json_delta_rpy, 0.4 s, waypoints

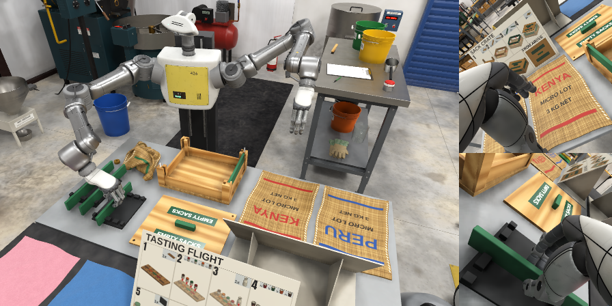R 791 -165 49, 0 1 -100, 19 98 1, 22, tips 15 31 134, 25 69 135, 7 69 135, -11 70 131. L 481 526 273, 0 -1 -100, -99 16 0, 104, tips 9 10 133, 25 -112 135, 6 -113 135, -11 -113 131. Base. Camera 1584 356 918, -80 -7 -60, -11 99 2

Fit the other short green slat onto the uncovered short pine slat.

{"right": {"position": {"x": -0.1, "y": 0.2, "z": -1.2}, "rotation": {"roll": 0.0, "pitch": -0.1, "yaw": 0.0}, "grip": 0.15, "thumb": {"thumb_x": 0.5, "thumb_y": 3.5, "thumb_z": 1.0}, "index": {"index_x": 0.0, "index_y": -3.0, "index_z": 1.0}, "middle": {"middle_x": 0.0, "middle_y": -4.5, "middle_z": 0.0}, "ring": {"ring_x": 0.0, "ring_y": -4.5, "ring_z": 0.0}}, "left": {"position": {"x": 0.0, "y": 0.1, "z": -0.4}, "rotation": {"roll": -0.2, "pitch": 0.0, "yaw": 0.0}}, "base": {"forward": 0.0, "left": -0.1, "turn_left": 0.0}}
